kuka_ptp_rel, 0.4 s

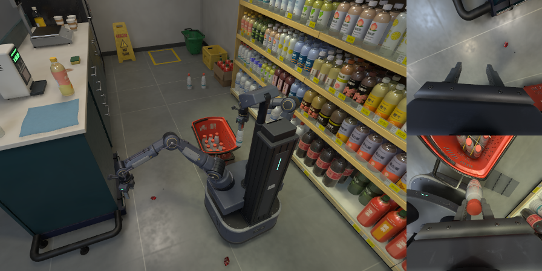R joints -9 5 14 113 -20 72 3, 340 -159 582, -1 0 -100, 48 -88 0, 30. L joints 47 35 -52 62 27 73 -32, 185 732 482, 0 1 -100, 86 -51 -1, 58. Torso joints 32. Base. Camera -746 660 1664, 68 -31 -66, -42 -91 0

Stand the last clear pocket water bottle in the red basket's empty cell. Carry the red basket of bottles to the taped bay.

R: PTP_REL {A1 0.65, A2 14.70, A3 -2.03, A4 -18.10, A5 -3.01, A6 2.58, A7 -0.88}
R: GRIP(24.0)
L: GRIP(58.9)
